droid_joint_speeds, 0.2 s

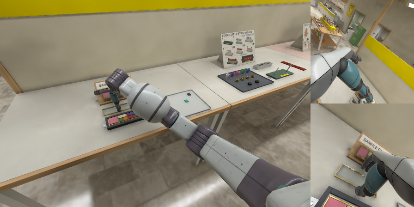R joints 72 17 -39 89 19 -85 37, 869 -61 37, 1 0 -100, 100 0 1, 69, tips 21 13 153, 30 103 155, 5 103 154. L joints 125 43 -56 135 48 -115 149, 621 100 581, 76 -48 -44, -53 -85 0, 119, tips 21 14 152, 30 -130 154, 6 -130 154. Torso joints 449. Head -23 40. Camera 210 -33 565, 70 -30 -65, -39 -92 0

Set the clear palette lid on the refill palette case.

[-0.05, 0.01, 0.01, 0.01, 0.02, 0.08, -0.02, 0.42, 0.000, 0.000, 0.000, 0.000, 0.000, 0.000, 0.000, 0.000, 0.000, 0.00, 0.00, 0.00, 0.00, 0.00, 0.00, 0.00, 0.00, 0.000, 0.000, 0.000, 0.000, 0.000, 0.000, 0.000, 0.000, 0.000, 0.000, 0.00, 0.00]
